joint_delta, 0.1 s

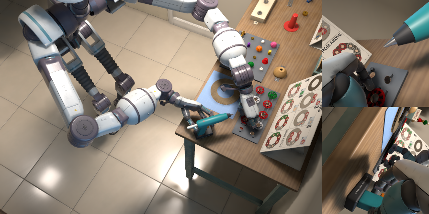R joints 105 22 -106 107 -10 -77 15, 788 60 63, 86 -47 -21, 45 88 -13, 42, tips 22 47 154, 32 94 155, 6 124 154. L joints 92 44 -66 78 61 -51 13, 918 268 16, 3 0 -100, -94 34 -3, 21, tips 24 -28 133, 25 -85 135, 9 -55 92. Torso joints 391. Base. Camera 1204 -448 1476, -39 29 -88, 70 71 -8

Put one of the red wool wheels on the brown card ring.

R500499500499501501499485t507526490i498479496m500500500 L500500500499500500499484t501495498i501507497m500501497
